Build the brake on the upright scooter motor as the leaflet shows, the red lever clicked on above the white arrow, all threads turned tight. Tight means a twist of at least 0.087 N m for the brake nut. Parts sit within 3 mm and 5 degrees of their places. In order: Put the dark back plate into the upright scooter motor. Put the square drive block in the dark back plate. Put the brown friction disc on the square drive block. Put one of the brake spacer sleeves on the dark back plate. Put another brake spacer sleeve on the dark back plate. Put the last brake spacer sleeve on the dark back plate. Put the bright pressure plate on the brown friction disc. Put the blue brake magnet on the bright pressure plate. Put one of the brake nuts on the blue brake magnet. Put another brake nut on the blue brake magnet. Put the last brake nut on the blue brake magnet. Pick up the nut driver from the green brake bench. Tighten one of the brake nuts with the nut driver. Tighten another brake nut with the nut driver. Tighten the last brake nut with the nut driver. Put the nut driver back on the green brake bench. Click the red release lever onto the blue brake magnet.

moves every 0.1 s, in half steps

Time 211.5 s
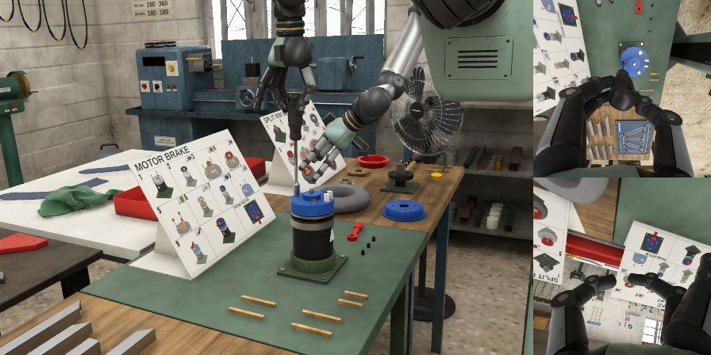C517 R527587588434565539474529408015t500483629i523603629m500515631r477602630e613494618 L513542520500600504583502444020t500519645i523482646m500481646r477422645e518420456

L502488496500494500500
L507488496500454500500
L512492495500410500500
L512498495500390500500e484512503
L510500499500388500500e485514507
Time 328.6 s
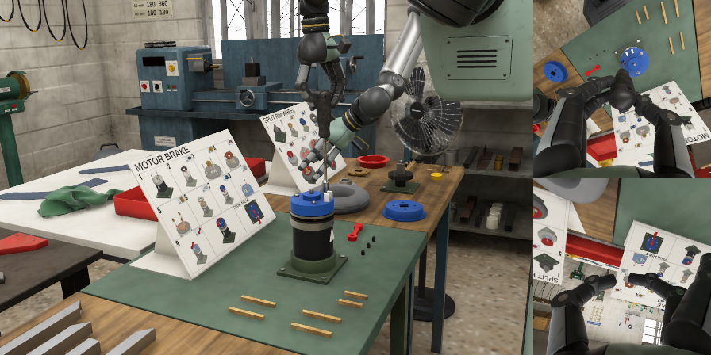C517 R527587588434565539474529408015t500483629i523603629m500515631r477602630e613494618 L528541525504600499421503439019t500518645i523482646m500482646r477422645e498441460

L496498485500388500500e478524487
L498498486500390500500e480522488
L501500486500390500500e484520490
L504500486500386500500e486520493
L505498488500396500500e489516496
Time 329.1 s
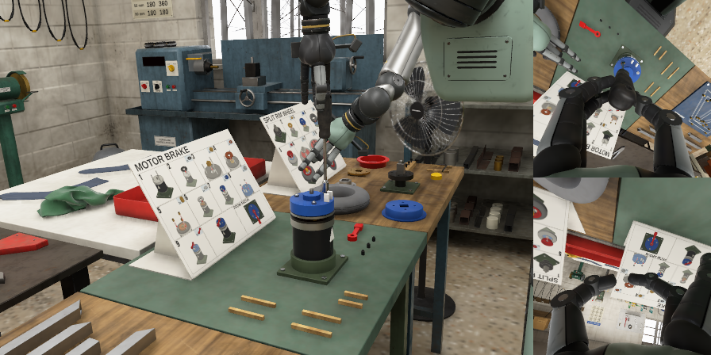C517 R527587588434565539474529408015t500483629i523603629m500515631r477602630e613494618 L527542522502600503514502401019t500518645i523482646m500482646r477422645e493447456

L504496492500434500500e493508498
L502498493500478500500
hold
hold
hold
hold
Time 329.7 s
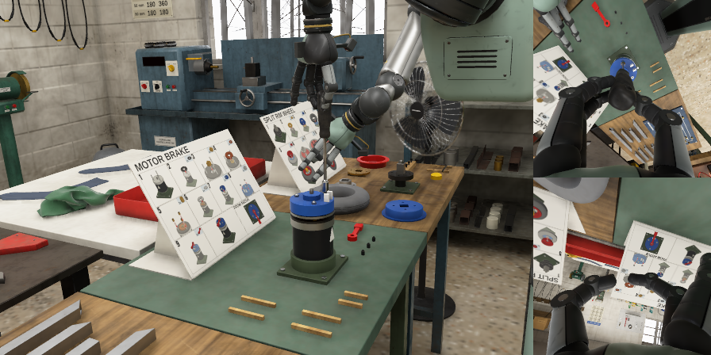C517 R527587588434565539474529408015t500483629i523603629m500515631r477602630e613494618 L528541521501600503542502409019t500518645i523482646m500482646r477422645e493448456

L502502499
L502508499
L500508497
L500506497500506500500
L500504500500542500500
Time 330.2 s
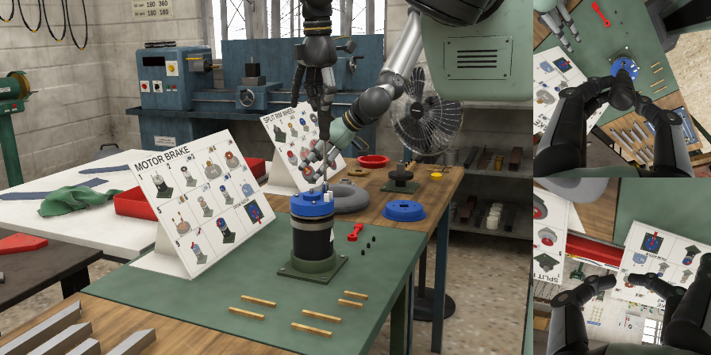C517 R527587588434565539474529408015t500483629i523603629m500515631r477602630e613494618 L528543521501600503540503408019t500518645i523482646m500482646r477422645e492448457

L500504503500580500500
L498504504500598500500e512486508
L500504506500602500500
L502504506500602500500
L504504505501600502500e519484516
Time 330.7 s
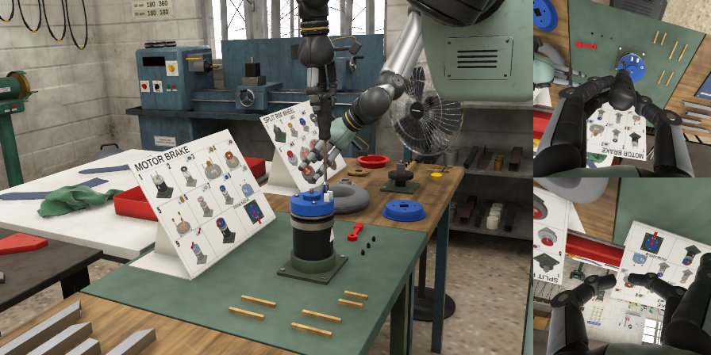C517 R527587588434565539474529408015t500483629i523603629m500515631r477602630e613494618 L528543524504600501458503409019t500518645i523482646m500482646r477422645e495445459

L505504503501602502500
L507504502500602500500
L508504501498602501500e524480519
L508504501500602500500
L510504499500602500500
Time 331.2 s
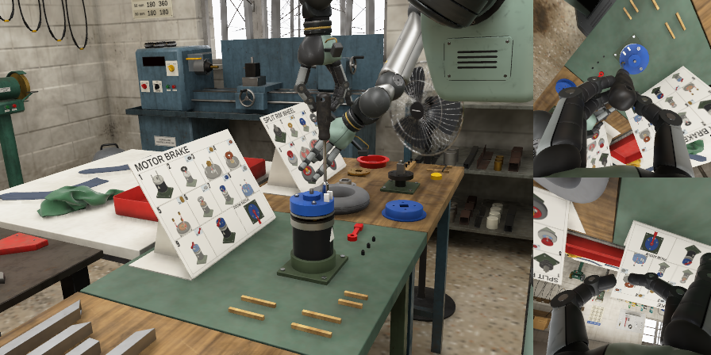C517 R527587588434565539474529408015t500483629i523603629m500515631r477602630e613494618 L529543525503600498402503482019t500518645i523482646m500482646r477422645e501439463

L510504497501600502500e526478515
L512504495500592500500e526476512
L508504494500580500500e522482510
L506504492500574500500e516486507
L506504492500574500500e518486506
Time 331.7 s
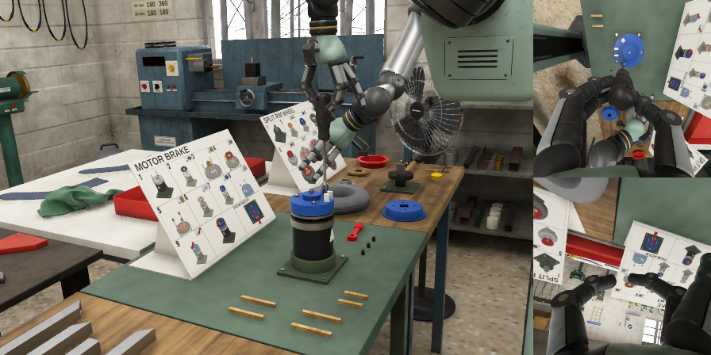C517 R527587588434565539474529408015t500483629i523603629m500515631r477602630e612494618 L531543525501600496419503559019t500518645i523482646m500482646r477422645e508433465

L508504491500572500500
L507504489500572500500
L505504490500572500500
L504504489500568500500
L504502492500542500500
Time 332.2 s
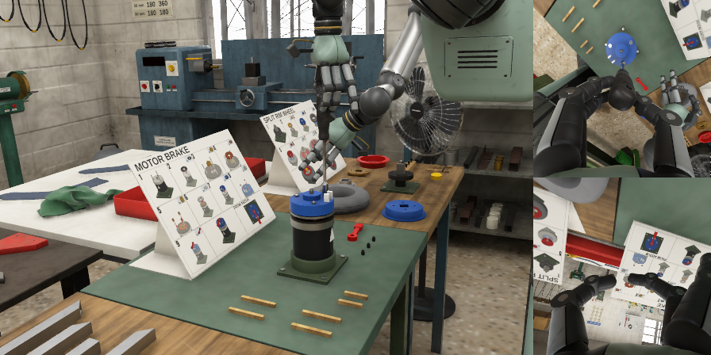C517 R527587588434565539474529408015t500483629i523603629m500515631r477602630e613494618 L533543524498600497467503594019t500518645i523482646m500482646r477422645e512429465

L502502493500516500500
hold
hold
L502496496
L502488496500494500500
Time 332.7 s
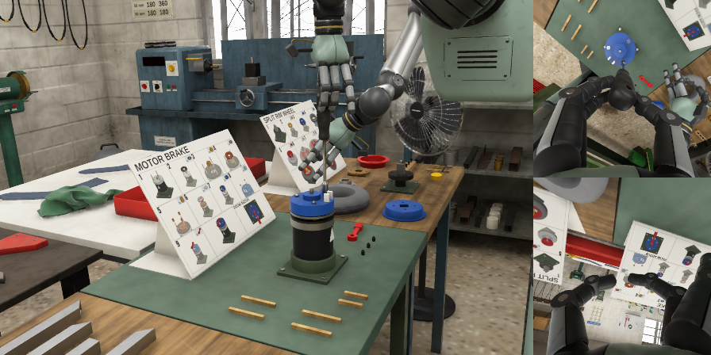C517 R527587588434565539474529408015t500483629i523603629m500515631r477602630e613494618 L533542524498600497479503598019t500518645i523482646m500482646r477422645e512429465

L499488498500460500500e496500498
L497494503500424500500e487512503
L495498504500410500500
L493498504500406500500
L493498501500406500500e476522497
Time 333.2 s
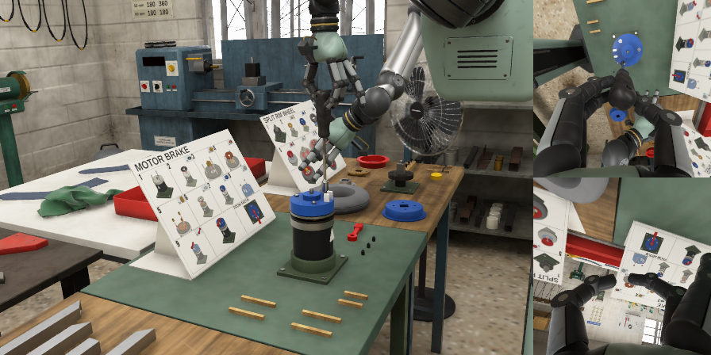C517 R527587588434565539474529408015t500483629i523603629m500515631r477602630e612494618 L531541525501600496418503558019t500518645i523482646m500482646r477422645e508432464

L493500498500404500500
L492498496500406500500
L492498496500414500500e478520493
L495498497500444500500e489510496
L500498497
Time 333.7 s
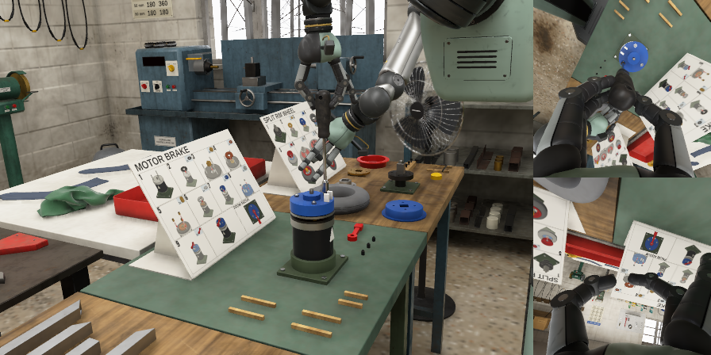C517 R527587588434565539474529408015t500483629i523603629m500515631r477602630e613494618 L529541525503600497400503492019t500518645i523482646m500482646r477422645e503437462

hold
L503498497500500500500
L502498496
hold
hold
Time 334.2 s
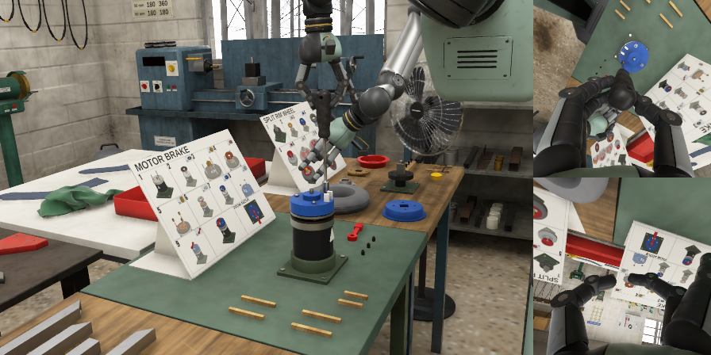C517 R527587588434565539474529408015t500483629i523603629m500515631r477602630e613494618 L530541525503600497400503492019t500518645i523482646m500482646r477422645e503437462

L499504496
L497508497501500502500
L499508498
L502506499500504500500
L505504496500530500500
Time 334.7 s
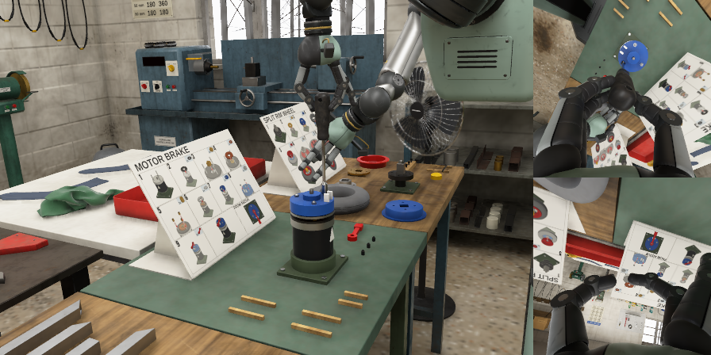C517 R527587588434565539474529408015t500483629i523603629m500515631r477602630e613494618 L529543526502600497400502496019t500518645i523482646m500482646r477422645e502438463

L507504496500558500500
L507504496500570500500
L506504495500572500500e519484507
L508504494500572500500e521482506
L508504491500572500500e518484506
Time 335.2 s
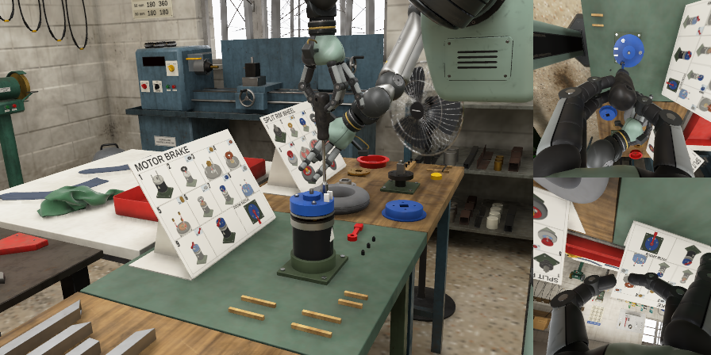C517 R527587588434565539474529408015t500483629i523603629m500515631r477602630e613495618 L531543525501600496418503557019t500518645i523482646m500482646r477422645e507434464

L508504491500574500500e515486505
L505500493501568502500e515486503
L503498495501540502500e510490502
L503498495500514500500
L502498496
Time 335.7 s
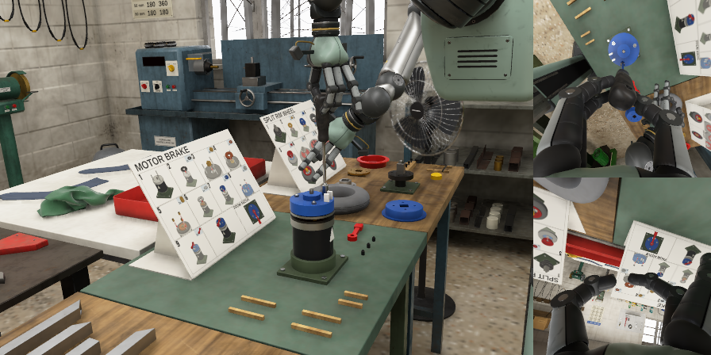C517 R527587588434565539474529408015t500483629i523603629m500515631r477602630e612494618 L532544525499600497446503584019t500518645i523482646m500482646r477422645e510431465

hold
hold
hold
L503500495500532500500
L505500490500562500500
L505500490500572500500
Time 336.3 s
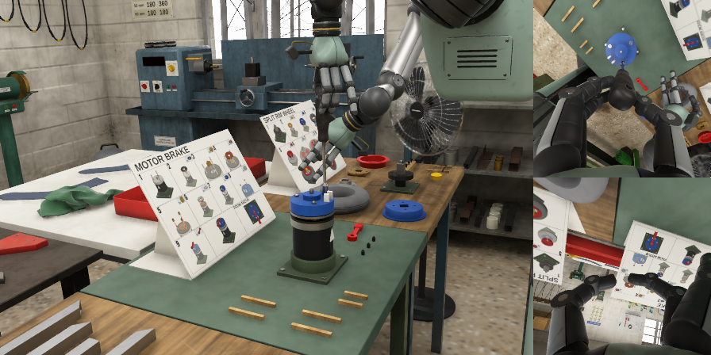C517 R527587588434565539474529408015t500483629i523603629m500515631r477602630e612494618 L532544524499600497473503596019t500518645i523482646m500482646r477422645e511430465

L504500489500570500500e517484499
L501500492500544500500
L500500494500516500500
hold
hold
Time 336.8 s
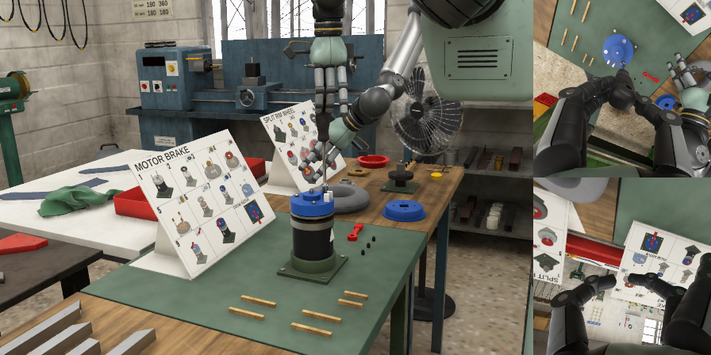C517 R527587588434565539474529408015t500483629i523603629m500515631r477602630e612494618 L532544523498600497499503600019t500518645i523482646m500482646r477422645e513427465

L500500494500520500500t500474488m500519493
L502500493500536500500
L502500493501526502500
L502500496501510502500
hold
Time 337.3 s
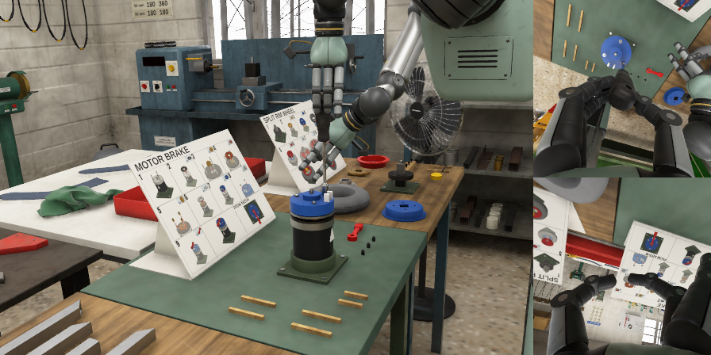C517 R527587588434565539474529408015t500483629i523603629m500515631r477602630e612494618 L533544523497600498516502599019t500518645i523482646m500482646r477422645e514426464

hold
L499500496500512500500
L500500494500522500500
L500500494500518500500
hold
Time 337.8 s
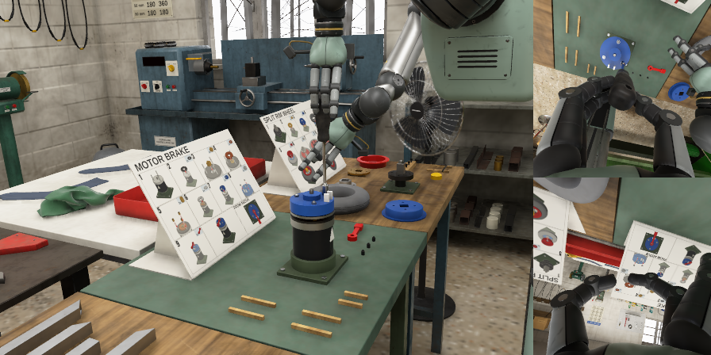C517 R527587588434565539474529408015t500483629i523603629m500515631r477602630e612494618 L532544522497600498526502597019t500518645i523482646m500482646r477422645e515426464

hold
L500482497
L500464497
L496452498501498502500t500472486i500522491m500519492
L486446493503490503500e512474471
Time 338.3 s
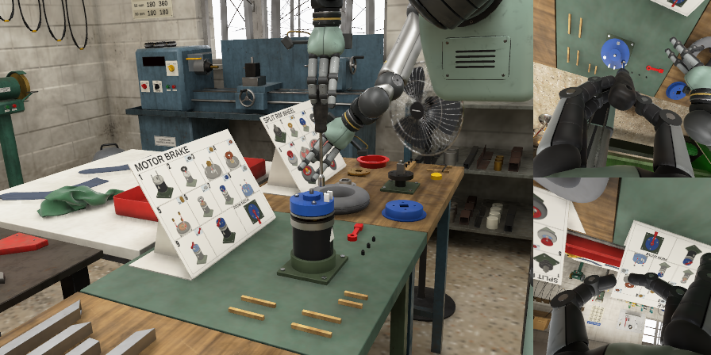C517 R527587588434565539474529408015t500483629i523603629m500515631r477602630e613494618 L531539523497600498525502597019t500519645i523482646m500482646r477422645e515424461

L462470483503472503500e494490468
L431484480505452503500e477504464
L407494477507440505500e465512459
L398500476508436504500e464516460
L397506475508432504500e462518461
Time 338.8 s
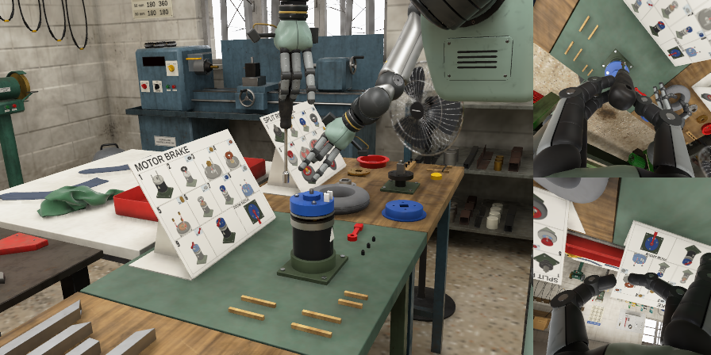C517 R527587588434565539474529408015t500483629i523603629m500515631r477602630e613494618 L512534518494600502482497598019t500518645i523482647m500482646r477422645e509424450

L401506474510432505500e463520463
L406506473511434504500e465524464
L404508474511434504500e462530464
L404512474511436501500e452546465
L401516474511434501500e452550465
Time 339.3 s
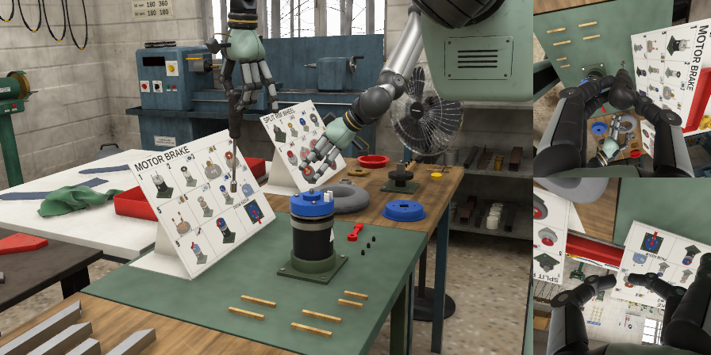C517 R527587588434565539474529408015t500483629i523603629m500515631r477602630e613494618 L485537512490599506427488567019t500518645i523482647m500482646r477422645e498432439

L400518475513434502500e456554467
L403520475514434501500e457558468
L407522474514436498500
L408524476516436500500
L408528476516434500500e469560479
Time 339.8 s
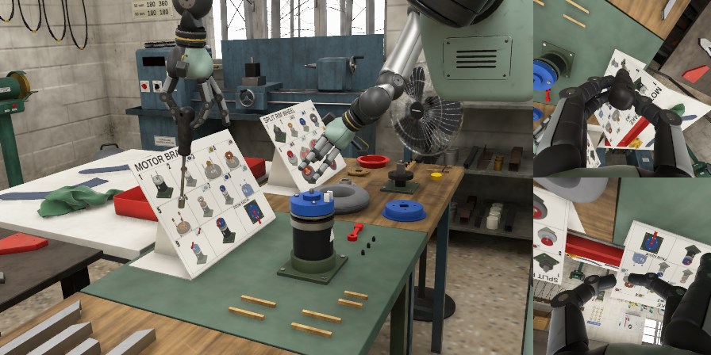C517 R527587588434565539474529408015t500483629i523603629m500515631r477602630e613494618 L456544505484598512401484503018t500518645i523482647m500482646r477422645e488446430

L407530477516434497500e469564482
L408536476516436497500
L408542476517436499500
L415548478519436497500
L421550481520436496500
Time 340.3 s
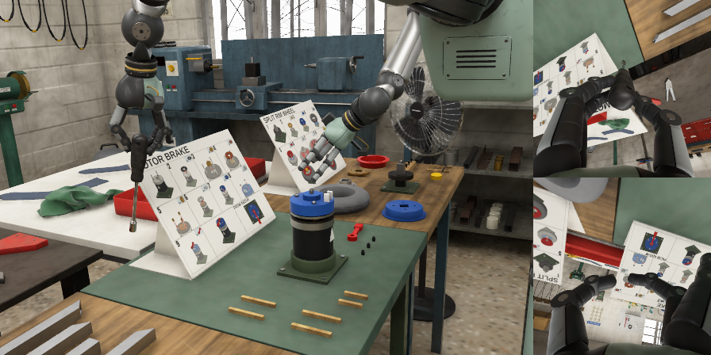C517 R527587588434565539474529408015t500483629i523603629m500515631r477602630e613494618 L430556499480597516418493443018t500518645i523482647m500482646r477422645e481462426

L426558481519438494500
L430568483519436494500
L443576485520438496500
L456584488522438495500e491570511
L471576491519446494500e495558510
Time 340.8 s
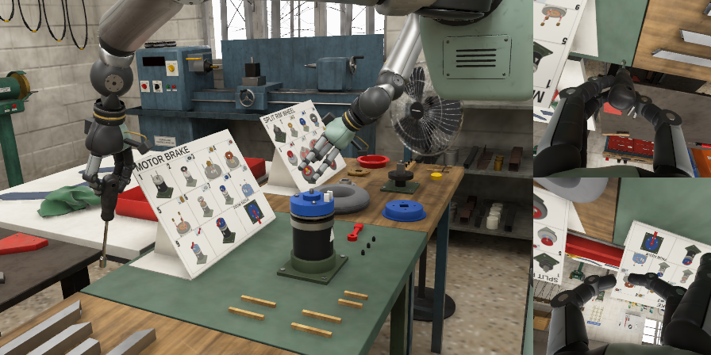C517 R527587588434565539474529408015t500483629i523603629m500515631r477602630e612494618 L415575496476595520459508409018t500518645i523482647m500482646r477422645e478480427

L488566495517458496500
L499548498512474498500
L500528500
L503514500500498500500
hold
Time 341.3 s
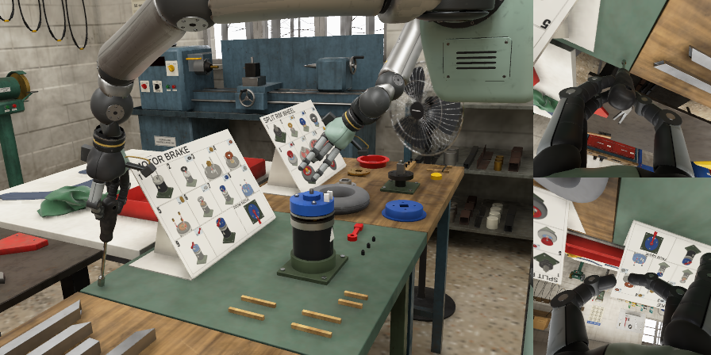C517 R527587588434565539474529408015t500483629i523603629m500515631r477602630e613494619 L412587495474594521480517403018t500518645i523482647m500482646r477422645e478488428

L503498500501500502500
hold
hold
hold
hold
L503496500
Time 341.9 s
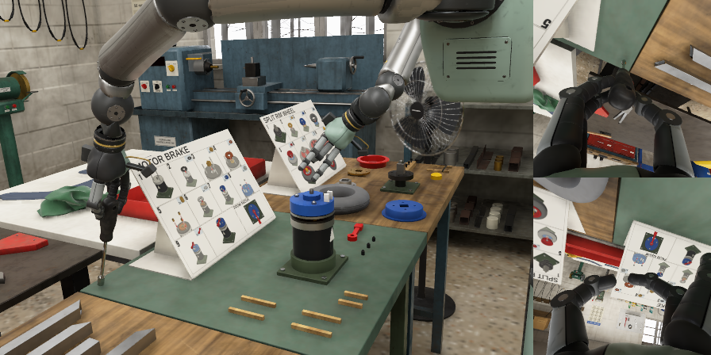C517 R527587588434565539474529408015t500483629i523603629m500515631r477602630e613494619 L412587495473594522480517403018t500518645i523482647m500482646r477422645e478489427

Lt500473486i500523490
L503496500
hold
hold
Lt500498500i500505500m500496499
Lt500496500i500508500m500488501
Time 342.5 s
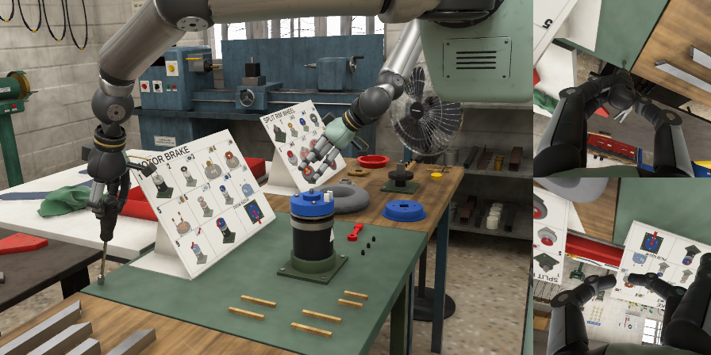C517 R527587588434565539474529408015t500483629i523603629m500515631r477602630e613494619 L413587496473594522480517403020t500518645i523481647m500481646r477422645e478488428

Lt500494500m500487501
Lt500491499i500512498m500485502
Lt500488498i500513496m500487500
Lt500487496m500488499
Lt500486494m500491499
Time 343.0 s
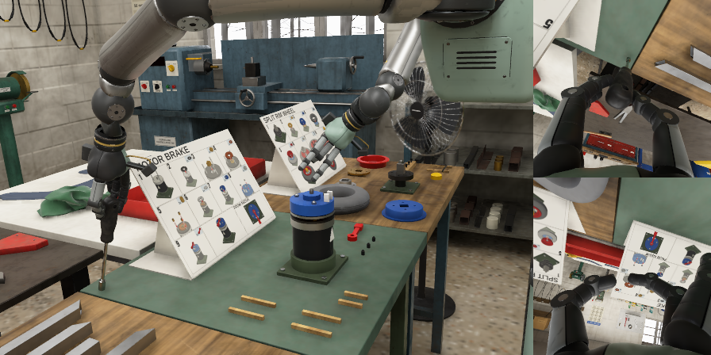C517 R527587588434565539474529408015t500483629i523603629m500515631r477602630e613494619 L413587496473594522480517403037t500518647i523480649m500463648r477422645e478488428

hold
hold
hold
hold
L518506484502500496500
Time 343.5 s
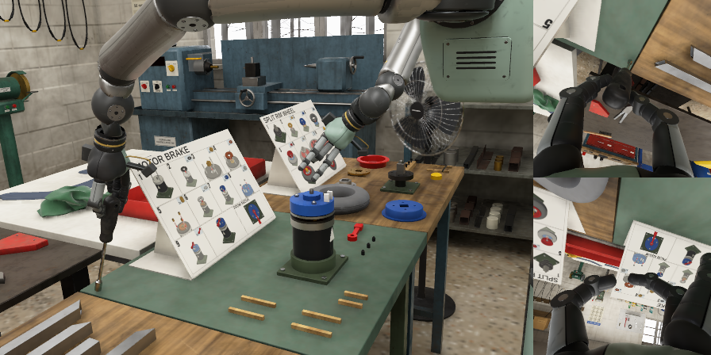C517 R527587588434565539474529408015t500483629i523603629m500515631r477602630e613494619 L413587496474594522480517403041t500515645i523477649m500456647r477422645e478489428

L535516470502500493500
L546526458501500492500
L552538453502498490500
L552548456501498489500
L550556460501498489500e505522472
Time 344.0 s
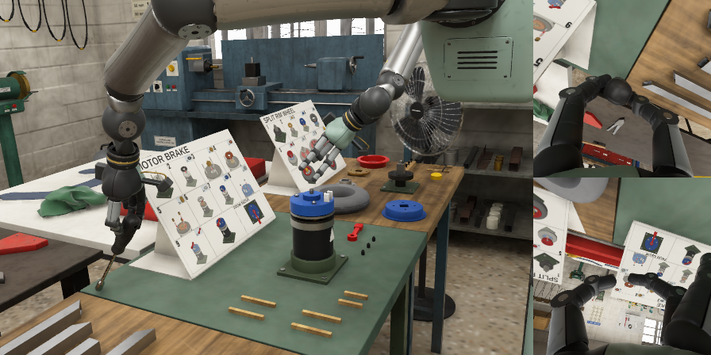C517 R527587588434565539474529408015t500483629i523603629m500515631r477602630e613494619 L425595486481595523483520404040t500513644i523476650m500456647r477422645e479492415

L548560467499496490500e504524483
L548560473499496490500e504532489
L546566477499494490500e505534496
L542568485501492492500e504538505
L537570495499490493500e503542519
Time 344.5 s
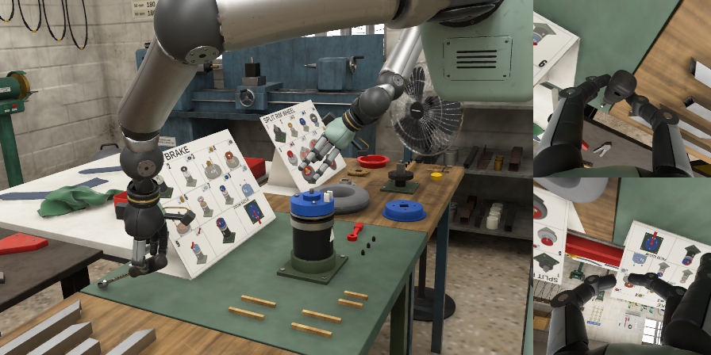C517 R527587588434565539474529408015t500483629i523603629m500515631r477602630e613494618 L437613479488597522490521403040t500513644i523476650m500456647r477422645e480500412

L534570503498488494500e502544530
L526558506498488494500
L519544507499490496500
L514532507499492498500
L514526507499492498500
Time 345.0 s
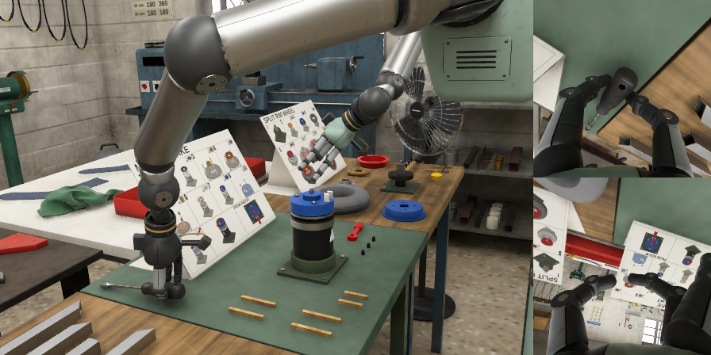C517 R527587588434565539474529408015t500483629i523603629m500515631r477602630e613494618 L443627481490598520500520402040t500513644i523476650m500456647r477422645e481509417

L507512505
L503502500
hold
hold
Lt500516501i500486501m500495500
Lt500519502i500484502
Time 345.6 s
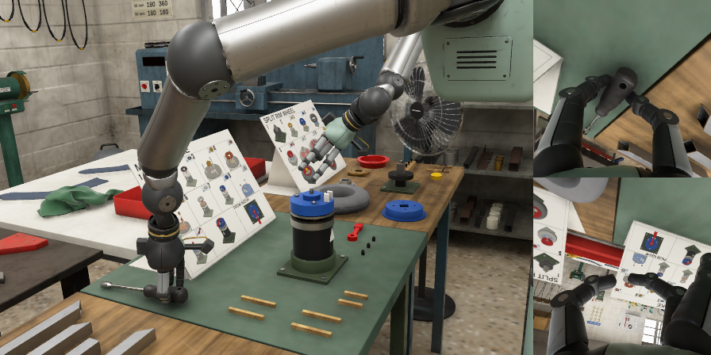C517 R527587588434565539474529408015t500483629i523603629m500515631r477602630e613494618 L444630481490598519502520402043t500515644i523475650m500455647r477422645e481510418

Lt500519502i500483502
Lt500520500i500490499
Lt500519499i500493498
Lt500514499i500493497
Lt500508499i500495497
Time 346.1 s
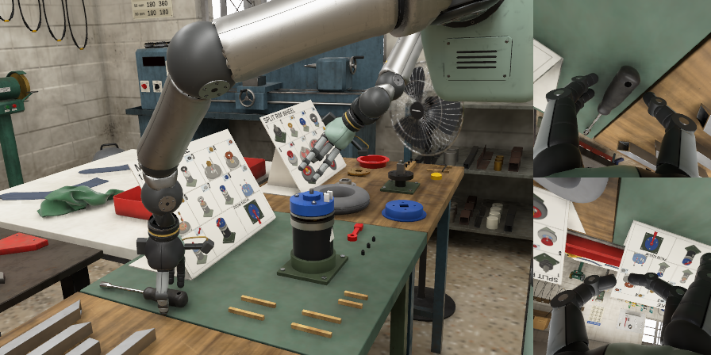C517 R527587588434565539474529408015t500483629i523603629m500515631r477602630e613494618 L444630481490598519502519402072t500541646i523457650m500451647r477422645e481510418

hold
Lt500501500i500501498
hold
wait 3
Rt500493507m500507506
Rt500477516m500525516
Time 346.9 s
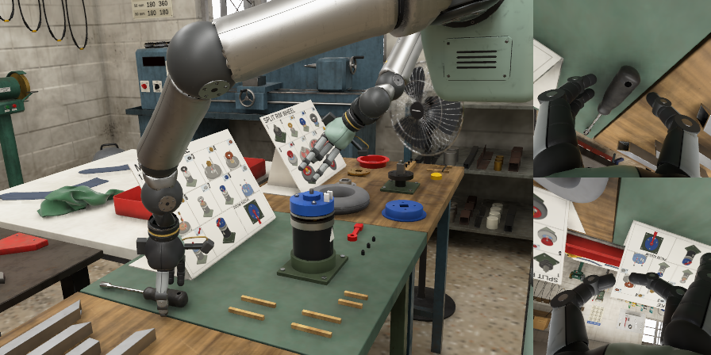C517 R527587588434565539474529408017t500482630i523603629m500517632r477602630e613494618 L444630481490598519502519402077t500546645i523456647m500451647r477422645e481510418

Rt500456518m500540517
Rt500451510m500545509
Rt500463501
Rt500479496m500520497
Rt500490497
